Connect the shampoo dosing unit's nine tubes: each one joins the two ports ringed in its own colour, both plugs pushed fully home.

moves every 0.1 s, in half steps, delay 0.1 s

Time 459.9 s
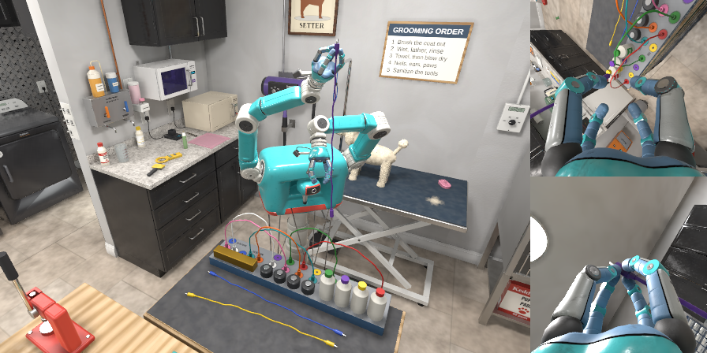C529 R551533497520426436583548471007t500495622i516500623m500515623r494500623e483606559 L551651507500580440430542557045t500528623i529500623m500471623r472500623e618617566

Ri486499493m501487493
Ri486499493m501487494
Ri486499493m501487494
Ri486499493m501487494
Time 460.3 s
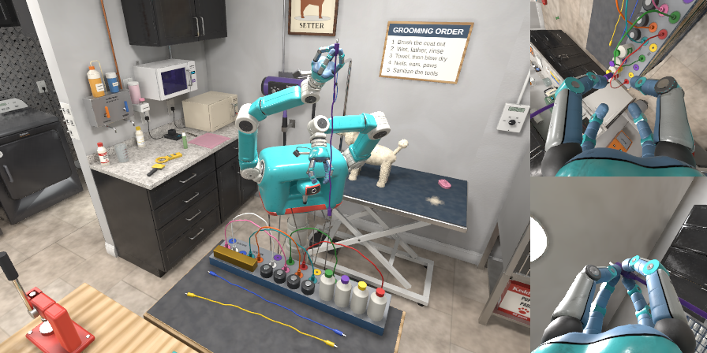C529 R550532496520426436583548471007t500495622i516500623m500515623r494500623e483606559 L551651507500580440430542557045t500529623i529500623m500471623r472500623e618617566

R501498503i486499493m501487493
Ri486499493m501487493
Ri486499493m501487493
Ri486499493m501487494
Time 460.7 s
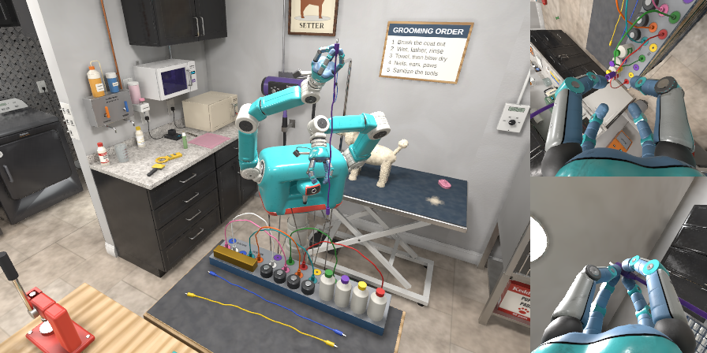C529 R550533496520426436583548471007t500495622i516500623m500515623r494500623e483606559 L551651507500580440430542557045t500528623i529500623m500471623r472500623e618617566

Ri486499493m501487494
Ri486499493m501487494
Ri486499493m501487493
Ri486499493m501487493
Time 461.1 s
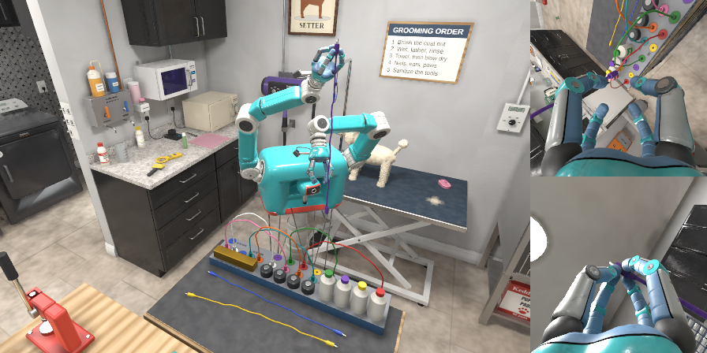C529 R550533496520426436583548471007t500495622i516500623m500515623r494500623e483606559 L551651507500580440430542557045t500529623i529500623m500471623r472500623e618617566

Ri486499493m501487493
Ri486499493m501487494
Ri486499493m501487494
Ri486499493m501487494
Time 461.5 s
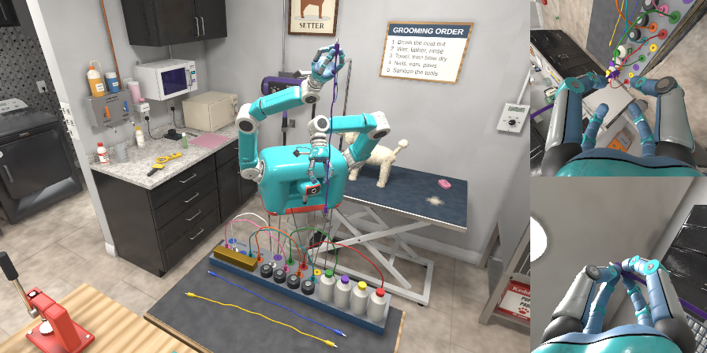C529 R551533496520426436583548471007t500495622i516500623m500515623r494500623e483606559 L551651507500580440430542557045t500528623i529500623m500471623r472500623e618617566

Ri486499493m501487493
Ri486499493m501487493
Ri486499493m501487493
Ri486499493m501487494
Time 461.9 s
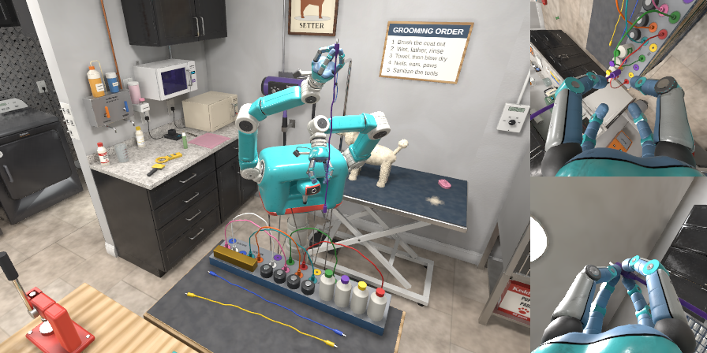C529 R551533496520426436583548471007t500495622i516500623m500515623r494500623e483606559 L551651507500580440430542557045t500529623i529500623m500471623r472500623e618617566

Ri486499493m501487494
Ri486499493m501487494
Ri486499493m501487493
Ri486499493m501487493
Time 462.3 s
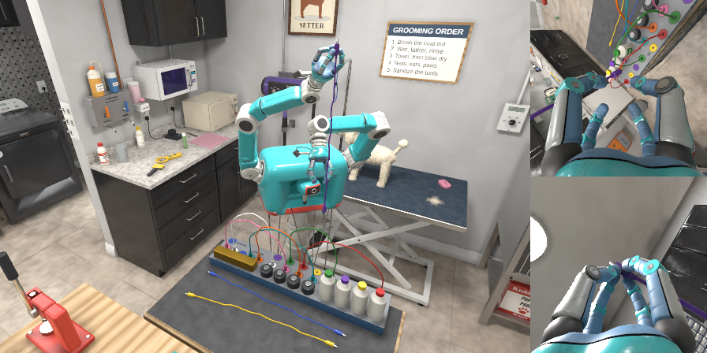C529 R550533496520426436583548471007t500495622i516500623m500515623r494500623e483606559 L551651507500580440430542557045t500529623i529500623m500471623r472500623e618617566

Ri486499493m501487493
Ri486499493m501487494
Ri486499493m501487494
Ri486499493m501487494
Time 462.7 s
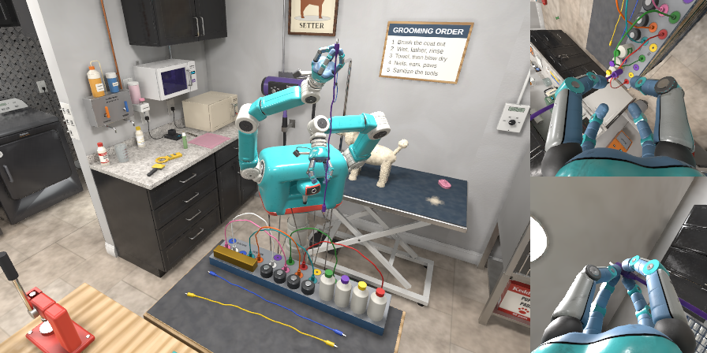C529 R550533496520426436583548471007t500495622i516500623m500515623r494500623e483606559 L551651507500580440430542557045t500528623i529500623m500471623r472500623e618617566

Ri486499493m501487493
Ri486499493m501487493
Ri486499493m501487493
Ri486499493m501487494
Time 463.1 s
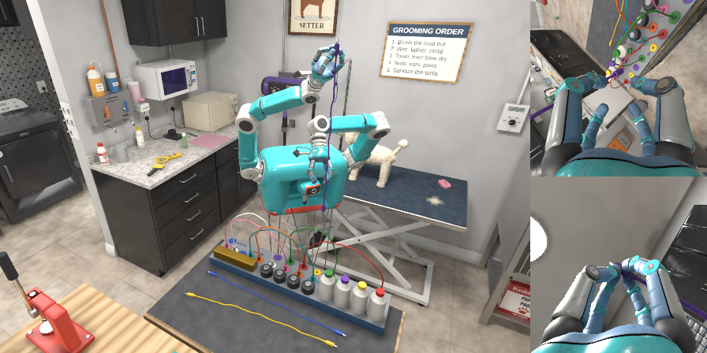C529 R550533496520426436583548471007t500495622i516500623m500515623r494500623e483606559 L551651507500580440430542557045t500529623i529500623m500471623r472500623e618617566

Ri486499493m501487494
Ri486499493m501487494
Ri486499493m501487493
Ri486499493m501487493 L500500500
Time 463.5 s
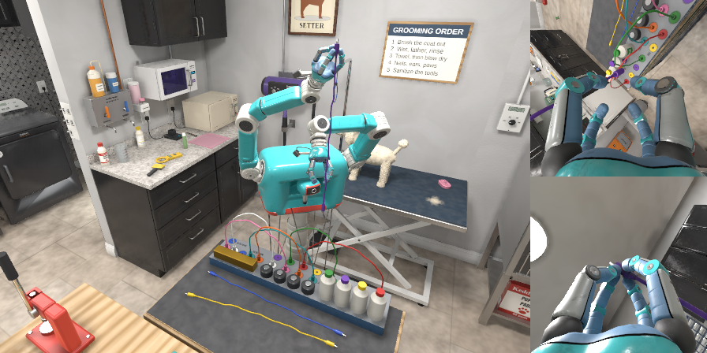C529 R550533496520426436583548471007t500495622i516500623m500515623r494500623e483606559 L551651507500580440430542557045t500529623i529500623m500471623r472500623e618617566

Ri486499493m501487493 L501512496
Ri486499493m501487494 L502526489
Ri486499493m501487494 L505538482
Ri486499493m501487494 L507548476
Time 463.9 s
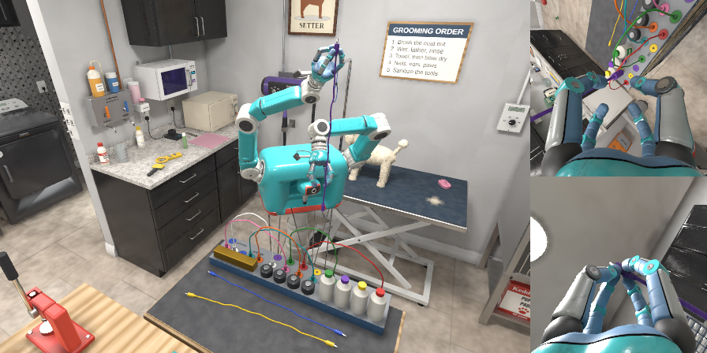C529 R550533497520426436583548471007t500495622i516500623m500515623r494500623e483606559 L552657504500580440430543557045t500528623i529500623m500471623r472500623e619619564

Ri486499493m501487493 L504550472
Ri486499493m501487493 L504546472
Ri486499493m501487493 L502536475
Ri486499493m501487494 L501526477
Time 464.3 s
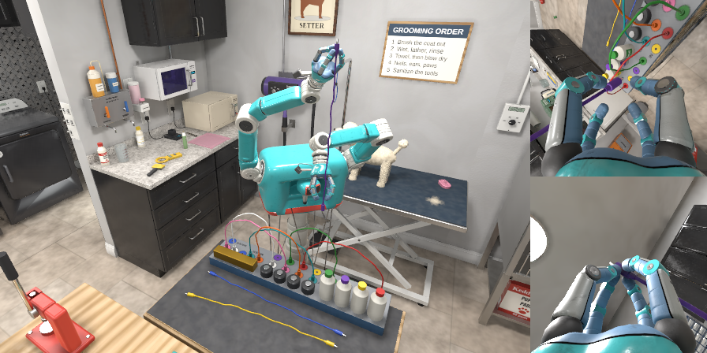C529 R551533496520426436583548471007t500495622i516500623m500515623r494500623e483606559 L553668498500580440430542557045t500528623i529500623m500471623r472500623e619624559

Ri486499493m501487494 L500516481
Ri486499493m501487494 L502508487
Ri486499493m501487493
Ri486499493m501487493 L500498500
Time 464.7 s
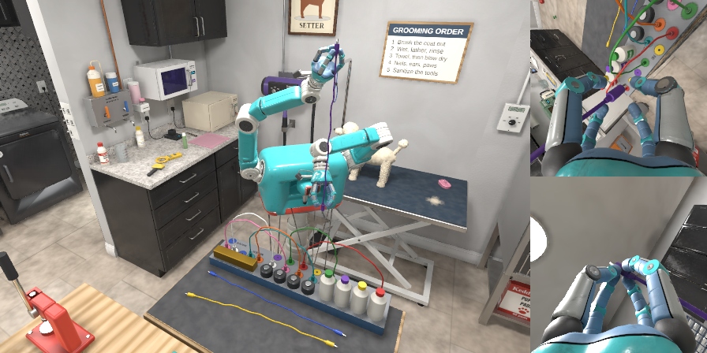C529 R550533496520426436583548471007t500495622i516500623m500515623r494500623e483606559 L553670494500580440430542557045t500529623i529500623m500471623r472500623e619626557

Ri486499493m501487493
Ri486499493m501487494
Ri486499493m501487494 Lt500496500i496500500m500504500r505500499
Ri486499493m501487494 L497500505r505500499
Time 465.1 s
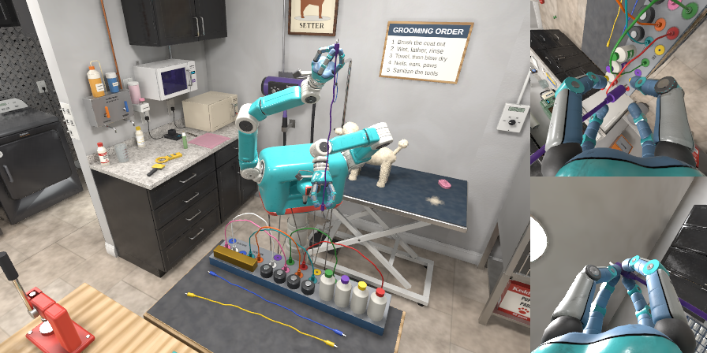C529 R550533496520426436583548471007t500495622i516500623m500515623r494500623e483606559 L553670494500580440430542557043t500528623i528500623m500471623r472500623e619626557

Ri486499493m501487493 Lt500496500i496500500m500504500r505500500
Ri486499493m501487493 L498498506t500496500i496500500m500504500r504500500
Ri486499493m501487493 L499498504t500496500i496500500m500504500r504500500
Ri486499493m501487494 Lt500496500i496500500m500504500r505500500
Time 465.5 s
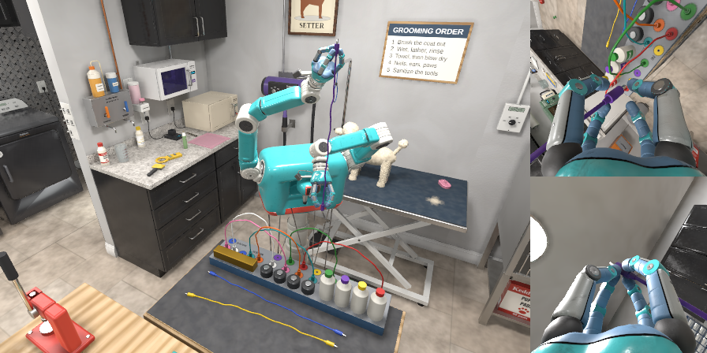C529 R550533496520426436583548471007t500495622i516500623m500515623r494500623e483606559 L552671495500580440430542557033t500522623i523500623m500476623r478500623e619626557

Ri486499493m501487494 Lt500496500i496500500m500504500
Ri486499493m501487494 Lt500496500i496500500m500504500r504500500
Ri486499493m501487493 Lt500496500i496500500m500504500r505500500
Ri486499493m501487493 Lt500496500i496500500m500504500r505500500
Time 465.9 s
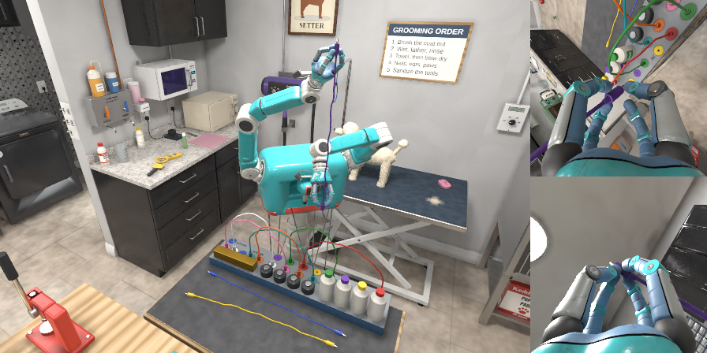C529 R550533496520426436583548471007t500495622i516500623m500515623r494500623e483606559 L552671495500580440430542557024t500518623i519500623m500480623r482500623e619626557

Ri486499493m501487493 Lt500496500i496500500m500505500r505500500
Ri486499493m501487494 Lt500496500i496500500m500505500r505500500
Ri486499493m501487494 Lt500496500i501500500m500499500r505500500
Ri486499493m501487494 Lt500496500i501500500m500499500r505500500
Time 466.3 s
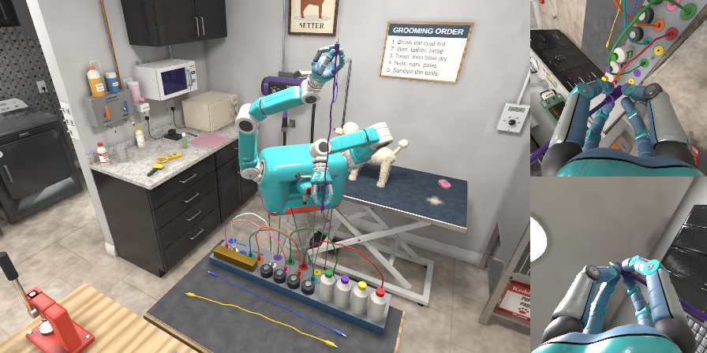C529 R551533496520426436583548471007t500495622i516500623m500515623r494500623e483606559 L552671495500580440430542557017t500513623i517500623m500483624r488500623e619626557

Ri486499493m501487493 Lt500496501r505500500
Ri486499493m501487493 Lt500496500r505500500
Ri486499493m501487493 Lt500495500r506500500
Ri486499493m501487494 Lt500494500r506500500
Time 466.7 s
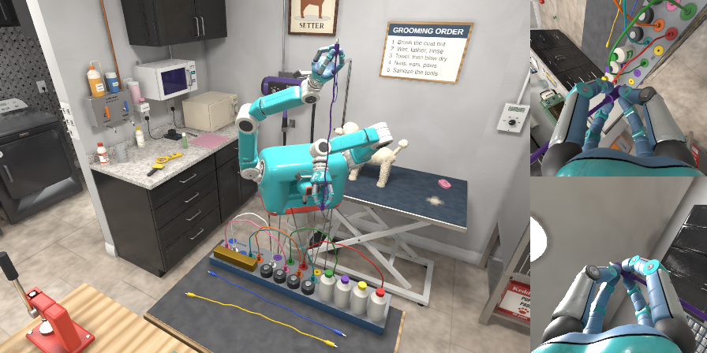C529 R550533496520426436583548471007t500495622i516500623m500515623r494500623e483606559 L552671495500580440430542557013t500508623i518500623m500482624r492500624e619626557

Ri486499493m501487494
Ri486499493m501487494 Lt500497498i495500498m500505498r506500496
Ri486499493m501487493 Lt500488491i480500490m500520490r520500486
Ri486499493m501487493 Lt500479483i469500479m500531479r531500472
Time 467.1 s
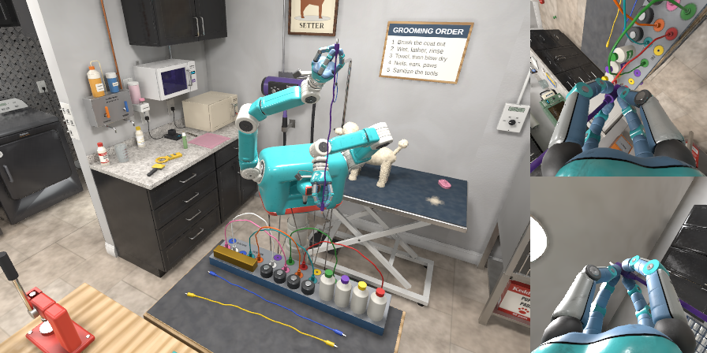C529 R550533496520426436583548471007t500495622i516500623m500515623r494500623e483606559 L552671495500580440430542557009t500507624i516500623m500484623r494500624e619626557

Ri486499493m501487493 Lt500476480i466500474m500534474r535500467
Ri486499493m501487494
Ri486499493m501487494 Li468500476m500532475r533500468
Ri486499493m501487494 B499500498
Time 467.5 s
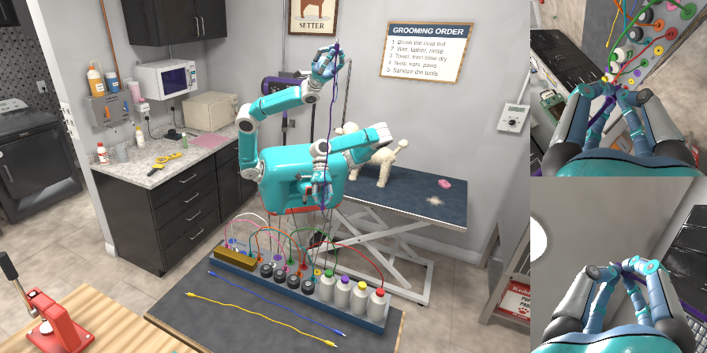C529 R550533496520426436583548471007t500495622i516500623m500515623r494500623e483606559 L553671495500580440430542557006t500505622i514500622m500486622r495500623e619626557

Ri486499493m501487493 B495500488
Ri486499493m501487493 B489500470
R495494511i486499493m501487493 L496496507 B484500454
R494494513i486499493m501487494 B481499447
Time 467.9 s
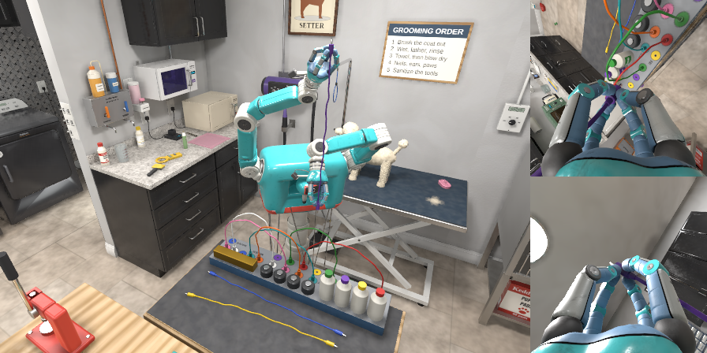C529 R543533501515426434581548465007t500495622i516500623m500515623r494500623e479606568 L544671499495580440434542562006t500505622i514500622m500486622r495500623e615626556

Ri486499493m501487494 B481497447
Ri486499493m501487494 B485496451
Ri486499493m501487493 B492495463
Ri486499493m501487493
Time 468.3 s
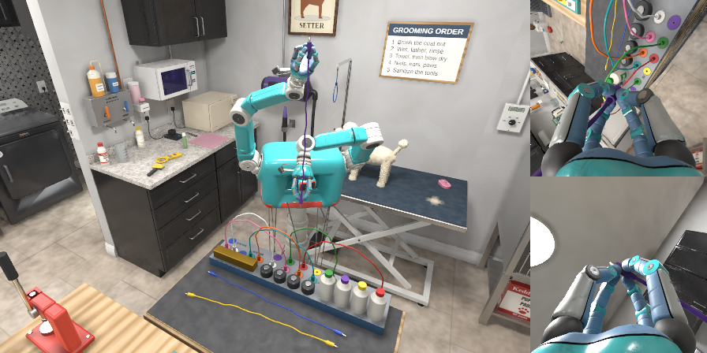C529 R530532509508426433576547456007t500495622i516500623m500515623r494500623e475606582 L532671507489580441441543569006t500505622i514500622m500486622r495500623e608626555

Ri486499493m501487493
R506498499i486499493m501487494 L504498501
Ri486499493m501487494
Ri486499493m501487494
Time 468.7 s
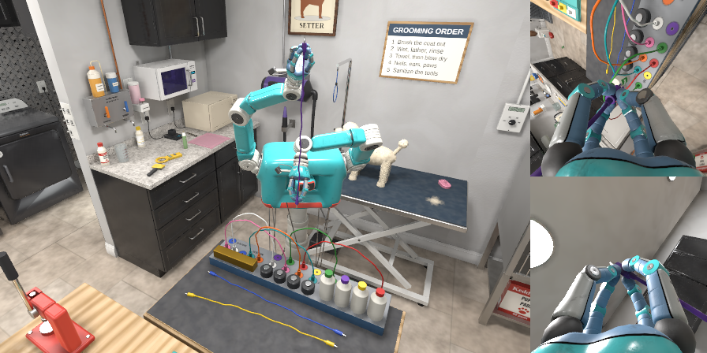C529 R529533508507426433575548455007t500495622i516500623m500515623r494500623e474606582 L530671506488580441443542570006t500505622i514500622m500486622r495500623e607626554

Ri486499493m501487493
Ri486499493m501487493
Ri486499493m501487493
Ri486499493m501487494
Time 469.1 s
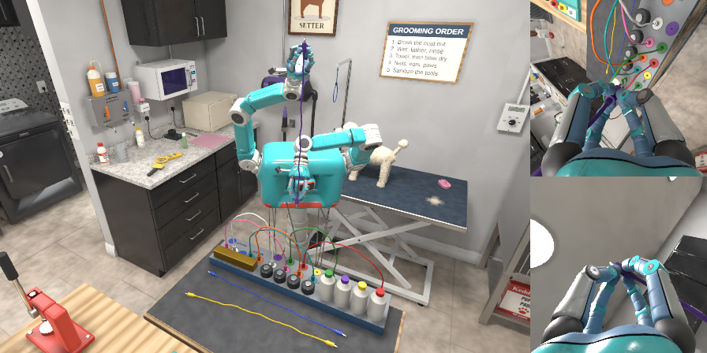C529 R529533508506426433575548455007t500495622i516500623m500515623r494500623e474606582 L530671506488580441443542570006t500505622i514500622m500486622r495500623e608626554

Ri486499493m501487494 B500500500
Ri486499493m502487494
Ri486498493m502487493 Lt500473475i462500465m500539464r539500455
Ri486498493m502487493 L501494503t500472473i461500462m500540461r540500452
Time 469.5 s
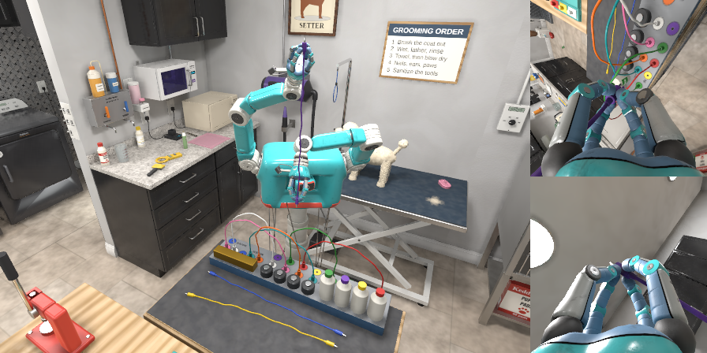C529 R529533507506426433575548455007t500495622i516500623m500515623r494500623e474606582 L530671505488580442443542570005t500504622i514500622m500486622r495500623e608626554

Ri486498493m502487493 Lt500471472i460500461m500540460r540500451
Ri486498493m502487494 Lt500472473
Ri486498493m502487494 Li461500462
Ri486498493m502487494
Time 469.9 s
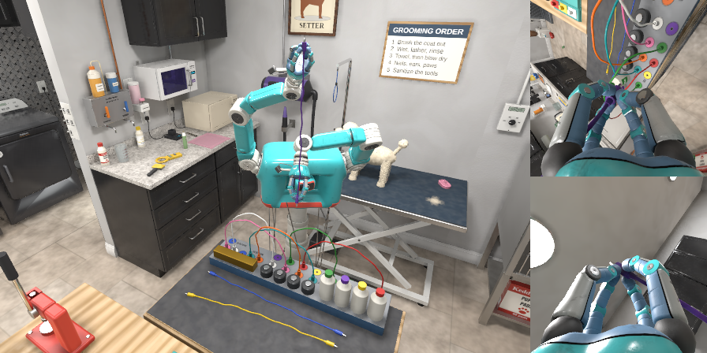C529 R529533508506426433575548455007t500495622i516500623m500515623r494500623e474606582 L530670506488580441443542570005t500504621i514500621m500486622r495500623e608626554

Ri486498493m502487493
Ri486498493m502487493
Ri486498493m502487493
Ri486498493m502487494
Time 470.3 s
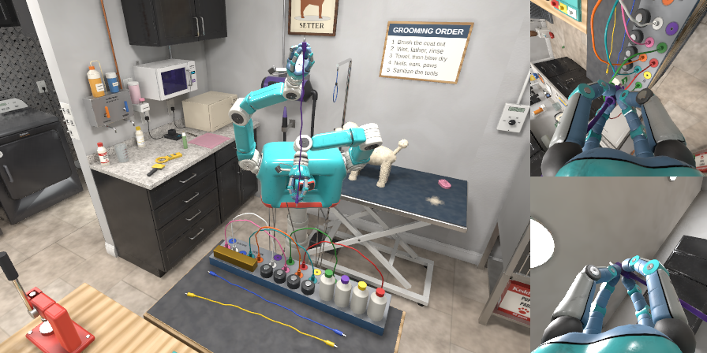C529 R529533508506426433575548455007t500495622i516500623m500515623r494500623e474606582 L530670506488580441443542570005t500504621i514500621m500486622r495500623e608626554

R496506502503500499500i486498493m502487494 L503500499
R492520504509498497500i486498493m502487494e476504496 L510506499500502500500
R485538505519494493500i486498493m502487493e458508491 L514510497501504498500
R477556502528494490500i486498493m502487493e447512489 L518512495503504499500
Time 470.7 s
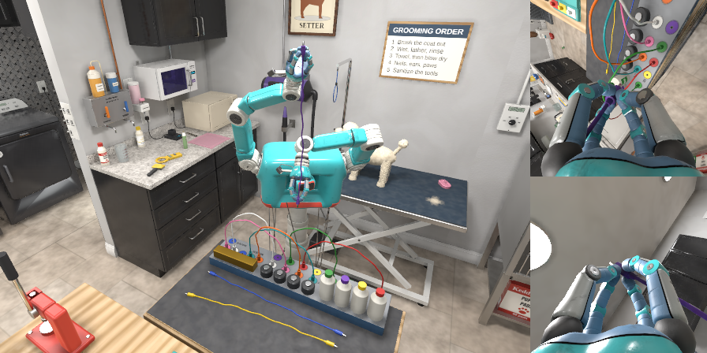C529 R527538508506431428578549460007t500495622i515500623m500515623r494500623e469607582 L532672506487580442444542571005t500504621i514500621m500486622r495500623e610626553

R472568503534496484500i486498493m502487493e448516488 L522518493503504499500
R472578506538498479500t500508495i485498492m502486493r515500491e458512494 L528522490503506499500
R474584507536500474500t500509494i483498491m502484492r517500489e469506504 L534526489504506498500
R474586507535504468500t500510494i481498490m502483491r519500488 L537528488504506498500
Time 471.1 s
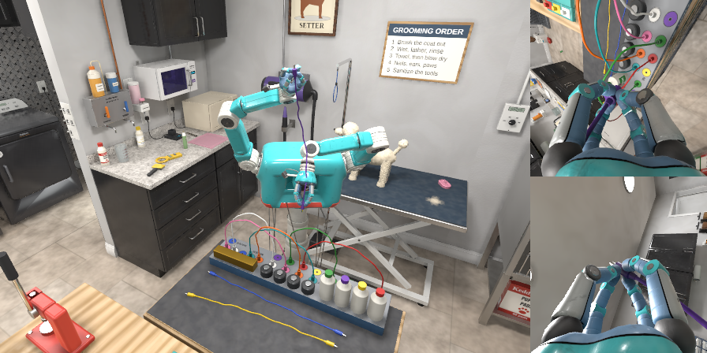C529 R521556508499453412586545475007t500495622i515500623m500515623r494500623e460609581 L538677503486582445447541574005t500504621i514500621m500486622r495500623e616629551

R475584505534508467500t500511493i481498489m502482490r519500487 L535530487504508498500
R478586505530510465500i481498489m502482490 L537530484504508498500
R480584506525512462500i481498489m502482490 L540532483504508498500
R480582506520514458500i481498490m502482490e505502492 L539534485504508498500i461499463m499540460
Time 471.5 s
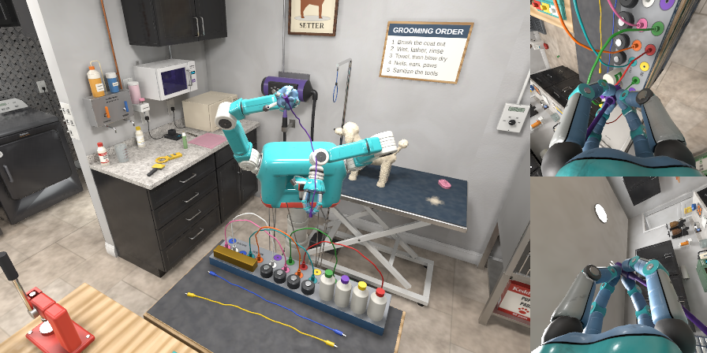C529 R515576509483476404594525477006t500495621i515500623m500515623r494500623e458610579 L546685500484584448452539579005t500504621i514500621m500486622r495500623e624633548

R483582508516516458500i481498490m502482490e508502491 L537532484504508498500i461499463m499540460
R485582509514516457500i481498490m502482490e510504485 L538532482504508498500i461499463m499540460
R488580507511516457500i481498489m502482490e510504488 L538534482504508498500i461499463m499540460
R488582507510518456500i481498489m502482490e510504488 L536532481504508498500i461499463m499540460
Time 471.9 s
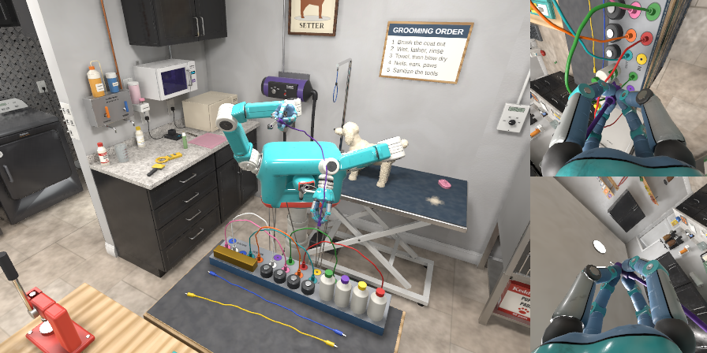C529 R511595510467495406594497467006t500495621i515500623m500515623r494500623e460611577 L554693496482586452458538582005t500504621i514500621m500486622r495500623e632638546

R490582508505518456500t500508495i484498491m502484492r517500489e509508479 L538532482504508498500i461499463m499540460
R492580509504516454500t500507496i486498493m502486493r515500491e507506486 L538532482504508498500i461499463m499540460
R493580507502516453500i487498493m502487493r514500491e508500496 L538534479504508498500i461499463m499540460
R493580510499516454500i486498493m502487493e509496504 L536532481503508499500i461499463m499540460
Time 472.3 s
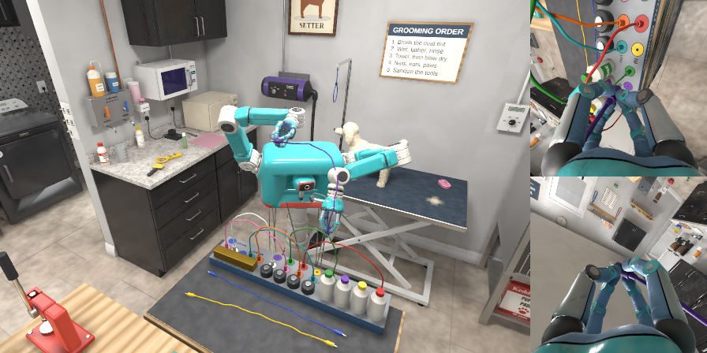C529 R509614511456511411583467455007t500495622i515500623m500515623r494500623e462612574 L563701491480587455464536586005t500504621i514500621m500486622r495500623e639643545

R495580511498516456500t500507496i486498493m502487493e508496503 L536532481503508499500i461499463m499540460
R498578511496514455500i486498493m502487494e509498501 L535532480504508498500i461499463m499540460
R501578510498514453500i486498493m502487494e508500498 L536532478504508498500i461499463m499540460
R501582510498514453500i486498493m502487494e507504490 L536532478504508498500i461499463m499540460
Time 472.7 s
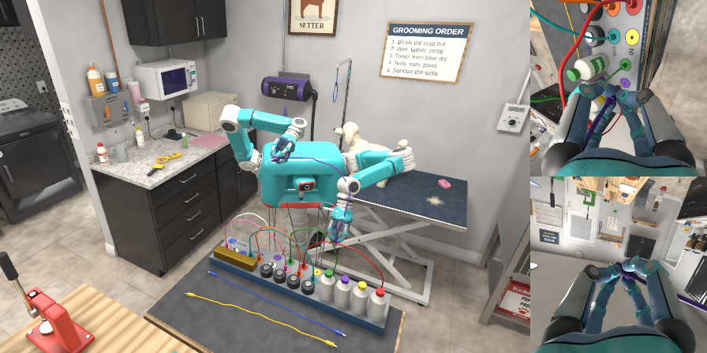C529 R508633513452525416562441448007t500495622i515500623m500515623r494500623e464611575 L571709487478589459470534589005t500504621i514500621m500486622r495500623e644649544

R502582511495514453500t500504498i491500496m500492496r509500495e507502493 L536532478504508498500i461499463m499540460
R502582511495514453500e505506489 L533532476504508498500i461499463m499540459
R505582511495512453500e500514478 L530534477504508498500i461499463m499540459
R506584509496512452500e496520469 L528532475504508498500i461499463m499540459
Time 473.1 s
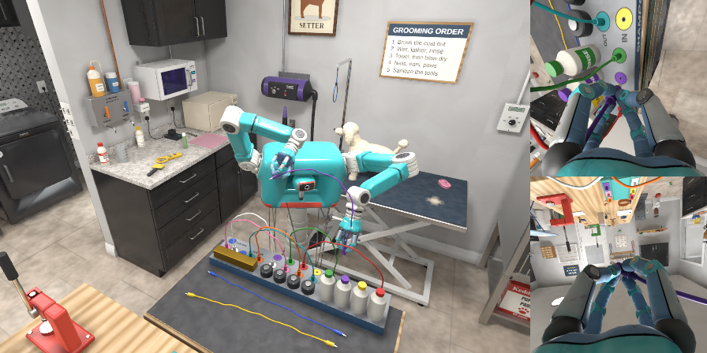C529 R509652515455537419532422446008t500495622i516500623m500516623r493500623e465613571 L578717481477590463476531592005t500504621i514500621m500486622r495500623e648655543

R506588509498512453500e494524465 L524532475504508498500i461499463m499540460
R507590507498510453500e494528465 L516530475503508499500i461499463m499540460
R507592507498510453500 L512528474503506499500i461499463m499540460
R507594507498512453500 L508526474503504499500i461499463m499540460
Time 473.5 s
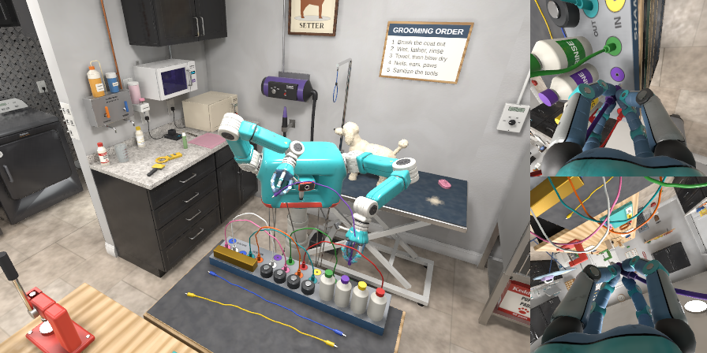C529 R511673517464550421498415447008t500495622i516500623m500516623r493500623e463619563 L582724475476591467481529594005t500504621i514500621m500486622r495500623e648661541

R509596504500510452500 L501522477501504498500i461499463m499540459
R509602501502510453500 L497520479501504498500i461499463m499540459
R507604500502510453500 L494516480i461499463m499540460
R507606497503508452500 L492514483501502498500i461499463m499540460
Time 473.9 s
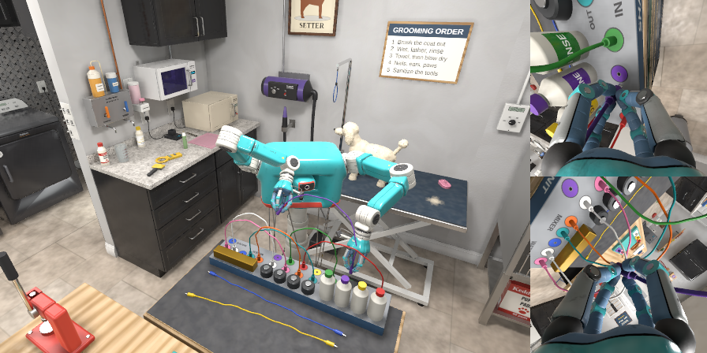C529 R513697517478561424465422448008t500495622i516500623m500516623r493500623e461631553 L582729470476592469484528595005t500504621i514500621m500486622r495500623e644666538

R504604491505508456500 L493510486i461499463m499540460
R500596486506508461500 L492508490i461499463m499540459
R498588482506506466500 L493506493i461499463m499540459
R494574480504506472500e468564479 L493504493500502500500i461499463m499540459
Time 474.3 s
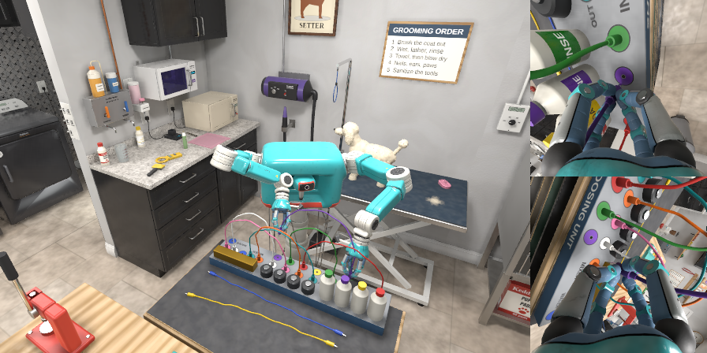C529 R514719513493568427440439448008t500495622i516500623m500516623r493500623e455648543 L580732467476592469485528595005t500504621i514500621m500486622r495500623e641668537

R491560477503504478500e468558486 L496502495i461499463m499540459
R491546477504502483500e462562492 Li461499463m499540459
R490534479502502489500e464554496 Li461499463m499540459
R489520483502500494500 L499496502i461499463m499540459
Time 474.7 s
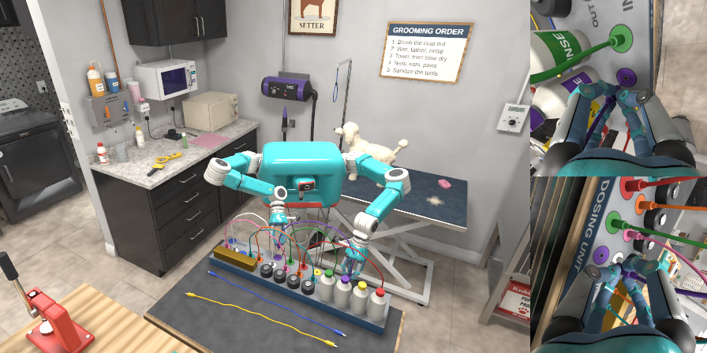C529 R512731508501570429432449448008t500495622i516500623m500516623r493500623e447661541 L580733466476592470486527595005t500504621i514500621m500486622r495500623e640669536

R494510491501500496500 Li461499463m499540459
R498502496 Li461499463m499540459
Li461499463m499540459
Li461499463m499540459
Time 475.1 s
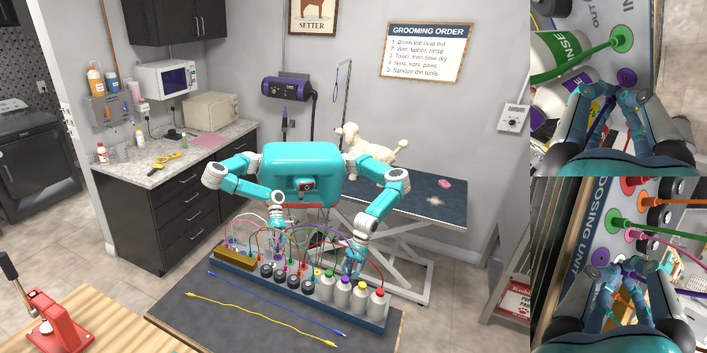C529 R511733506502571429430450448008t500495622i516500623m500516623r493500623e446662542 L580733466476592470486528595005t500504621i514500621m500486622r495500623e639669536

Li461499463m499540459
Li461498463m499540459
R501502506 L499502504i461498463m499540459
R503512507501500498500e496522495 L497512508502500497500i461498463m499540459
R503518507504500498500e496530495 L497518508503500495500i461498463m499540459
R501516506e493530496 L498516503502500497500i461498463m499540459
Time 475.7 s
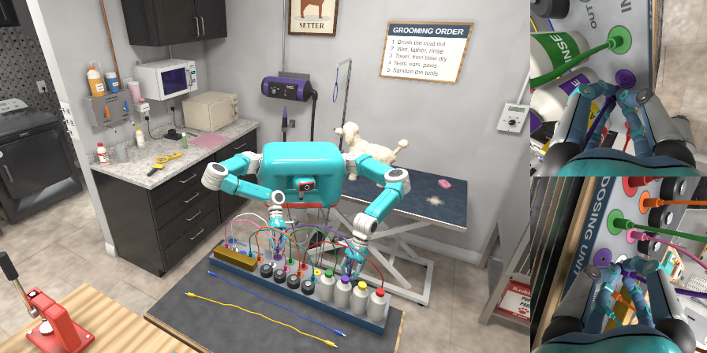C529 R512735507502571430430451448008t500495622i516500623m500516623r493500623e445666541 L579735467477593471486527595005t500504621i514500621m500486622r495500623e638670536

R501514503501500498500 L499514502i461498463m499540459
R499508502 L500508500501500498500i461498463m499540459
R497504501 L500504500i461498463m498540459
R497502501e497514501 L501502498i461498463m498540459
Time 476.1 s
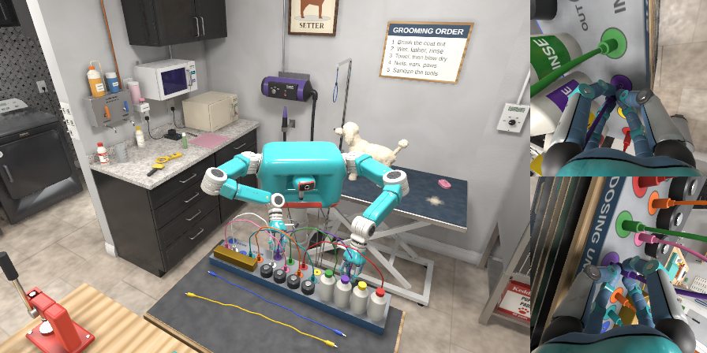C529 R512738507503572431430452447008t500495622i516500623m500516623r493500623e444669540 L579738467479594472486526596005t500504621i514500621m500486622r495500623e637671535

R500502500e493522500 L503504499i461498463m498540459
R500504500e493526500 L502506501i461498463m498540459
R499504502e493518500 L501508503i461498463m498540459
Rt500505497i490500495m500490495r511500494 Li461498463m498540459
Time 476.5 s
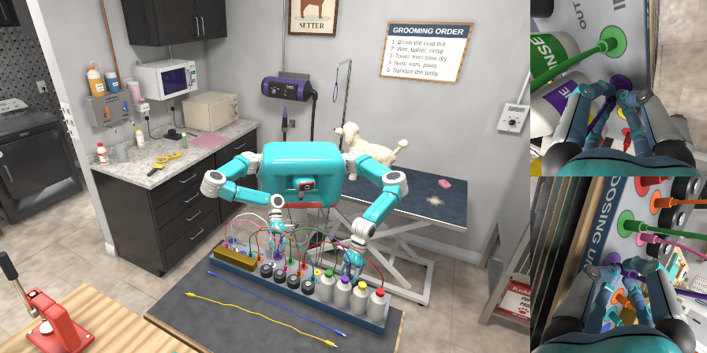C529 R511739507503572431430452447008t500495622i516500623m500516623r493500623e443674541 L579739466479594472486526596005t500504621i514500621m500486622r495500623e637672535

Rt500506496i488500494m500488494r513500492 Li461498463m498540459
Rt500508495i486500493m500486493r515500491 Li461498463m498540459
Rt500509495i484500492m500485492r516500490 Li461498463m498540459
Rt500510494i483500491m500483491r518500488 Li461498463m498540459
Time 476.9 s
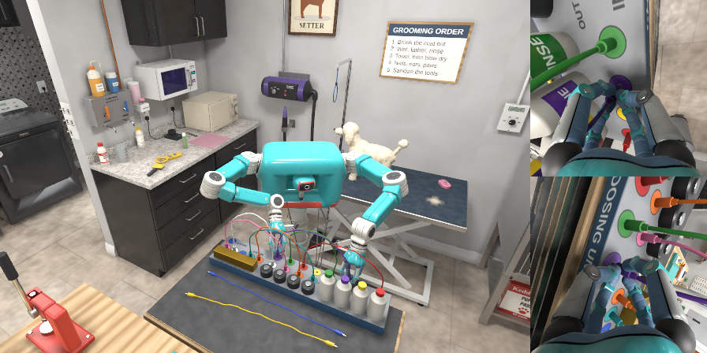C529 R511739507503572430430452448007t500495622i515500623m500515622r494500623e443674541 L579739466479593471486526596004t500504621i514500621m500486621r495500623e637672535

Rt500511493i481500489m500481490r520500487 Li461498463m498540459
Li461498463m498540459
Li461498463m498540459
L499510502i461498463m498540459
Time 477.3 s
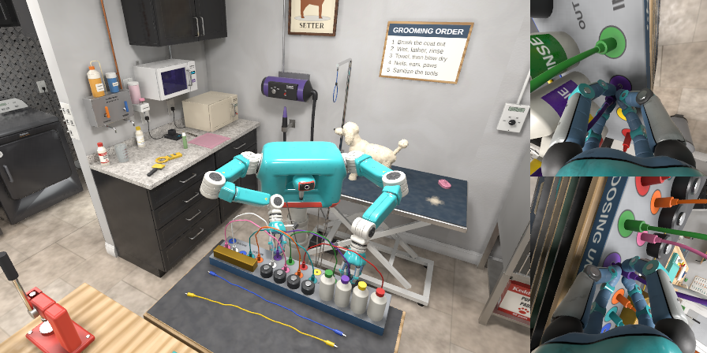C529 R511739507503572430430452448006t500496621i515500622m500515622r494500623e443674541 L579739466479593471486526596004t500504621i514500621m500486621r495500623e637672535

L499514502i461498463m498540459
L501516503i461498463m498540459
L501516503i461498464m498540460
L500512500i461498464m498540460
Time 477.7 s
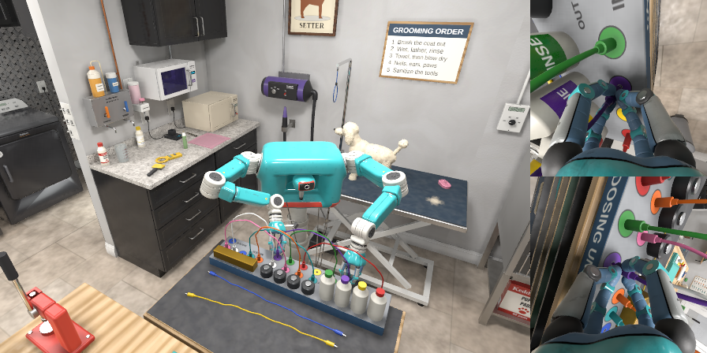C529 R511739507503572430430452448006t500496621i515500622m500515622r494500623e443674541 L579740467479593471486526595004t500504621i514500621m500486621r495500623e637673535

Ri482500490 Li461498464m498540460
Li461498464m498540460
Li461498464m498540460
R500504500 Li461498464m498540460
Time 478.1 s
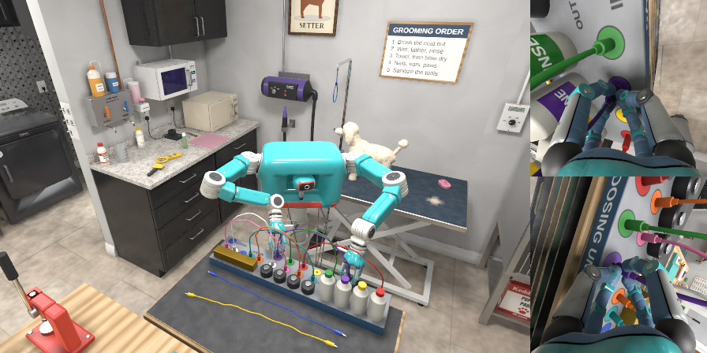C529 R511739507503572430430452448006t500496621i515500622m500515622r494500623e443674541 L579740466479593471486526595004t500503621i514500621m500486621r495500623e637673535

R501508503 L499506502i461498464m498540460
R501512503 Li461498464m498540460
R499514502 L499508502i461498464m498540460
Li461498464m498540460
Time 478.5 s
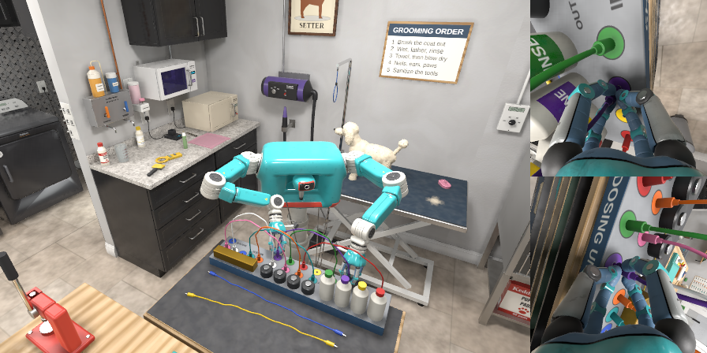C529 R512740507503571430430452448006t500496621i515500622m500515622r494500623e443675540 L579740467479593471486526596004t500504621i514500621m500486621r495500623e637673535

R500502500 L499504502i461498464m498540460
R500500500 L499502502i461498464m498540460
R500500500 L499500502i461498464m498540460
Li461498464m498540460
